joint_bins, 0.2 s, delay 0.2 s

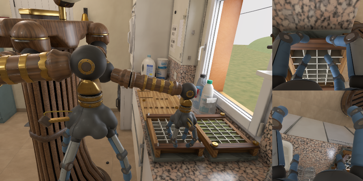R joints 74 95 -82 106 97 -96 -57, 615 -470 324, 0 0 -100, 0 100 0, 195, tips 0 -110 179, 109 0 179, 0 109 179, -109 0 179. L joints -54 86 98 79 -87 -81 51, 762 40 121, -1 0 -100, -23 -97 0, 70, tips 0 45 179, 45 0 179, 0 -44 178, -44 -1 178. Torso joints 433. Base. Camera 895 -788 697, -41 84 -35, 89 45 4

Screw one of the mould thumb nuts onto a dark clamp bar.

128 128 128 128 128 128 128 255 128 128 128 128 128 128 128 128 128 128 128 128 128 128 127 131 128 127 129 84 128 124 128 123 128 128 128 132 128 132 129 128 128 128 128 128
